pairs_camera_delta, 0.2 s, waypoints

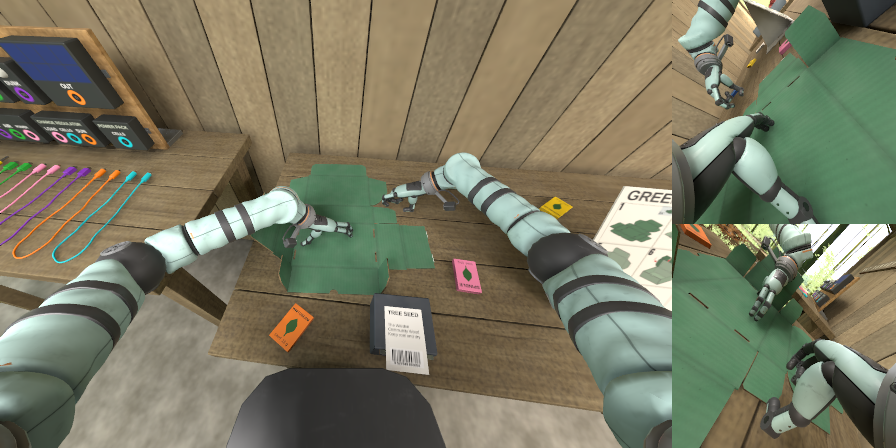R 183 -47 694, -18 58 80, -96 -27 -2, 29, tips 13 11 91, 13 68 92, 5 37 63. L -26 51 667, 2 60 80, -97 20 -13, 81, tips 13 31 89, 18 -110 90, 4 -111 91. Base. Head 0 44. Camera 558, 0 -61 -79

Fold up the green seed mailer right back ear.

R: position x=+0 y=+1 z=+3 rotation rx=+0.3 ry=+0.5 rz=-0.2 grip=+1 thumb thumb_x=+0 thumb_y=+0 thumb_z=+0 index index_x=+0 index_y=+0 index_z=+0 middle middle_x=+0 middle_y=+0 middle_z=+0 | L: position x=-2 y=+8 z=+8 rotation rx=-1.0 ry=-1.6 rz=+1.2 thumb thumb_x=+1 thumb_y=-2 thumb_z=+2 index index_x=+0 index_y=-1 index_z=+0 middle middle_x=+0 middle_y=+16 middle_z=+8 | base forward=+0 left=+0 turn_left=+0.0
